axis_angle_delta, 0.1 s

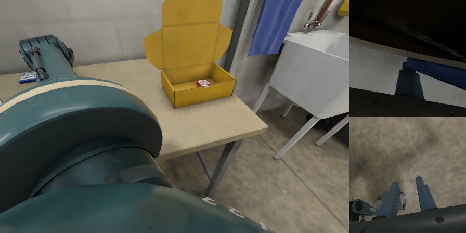R 410 -332 29, 18 1 -98, 2 -100 0, 29. L -31 1005 22, -24 89 -38, -96 -27 -1, 0. Base. Head 54 44. Camera 78 66 339, 42 58 -69, 81 -59 0

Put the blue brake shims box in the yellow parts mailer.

right position: 0.0 0.0 0.0
left position: 0.3 -1.1 -0.3; rotation: -0.59 -0.79 -0.17 0.3
base: 0.0 0.0 0.0
head: -0.1 0.0
